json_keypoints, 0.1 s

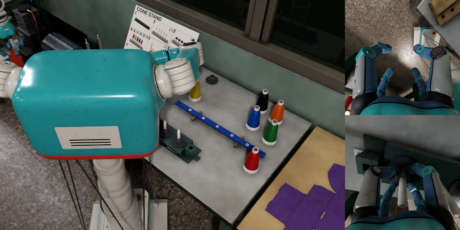R 308 -53 51, -1 1 -100, -95 -31 1, 25, tips 0 -19 122, 19 0 123, 0 19 123, -19 0 123. L 359 394 325, 1 0 -100, 66 -75 0, 58, tips 0 35 123, 35 0 123, 0 -36 123, -36 0 123. Base. Camera -783 -255 1116, 69 0 -72, -1 -100 -1
{"right": {"points": [309.3, -53.9, 171.2, 329.2, -46.2, 51.0, 286.7, -59.9, 51.4], "thumb": [0.0, -18.8, 122.1], "index": [19.3, 0.0, 122.9], "middle": [0.0, 19.2, 122.6], "ring": [-18.7, 0.0, 123.2]}, "left": {"points": [358.7, 393.7, 444.9, 385.1, 364.5, 325.1, 333.8, 422.9, 324.8], "thumb": [0.0, 35.3, 123.4], "index": [35.4, 0.0, 123.3], "middle": [0.0, -35.8, 123.2], "ring": [-36.0, 0.0, 122.7]}, "base": [0.0, 0.0, 0.000]}

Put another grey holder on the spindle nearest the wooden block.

{"right": {"points": [309.2, -53.8, 169.3, 331.4, -45.5, 49.1, 283.9, -60.7, 49.6], "thumb": [0.0, -22.3, 122.1], "index": [21.8, 0.0, 122.9], "middle": [0.0, 22.2, 122.6], "ring": [-21.6, 0.0, 123.2]}, "left": {"points": [358.9, 393.7, 445.0, 385.2, 364.5, 325.2, 333.9, 422.9, 324.9], "thumb": [0.0, 36.1, 123.3], "index": [35.9, 0.0, 123.3], "middle": [0.0, -35.9, 123.2], "ring": [-36.1, 0.0, 122.6]}, "base": [-0.4, 0.0, 0.000]}
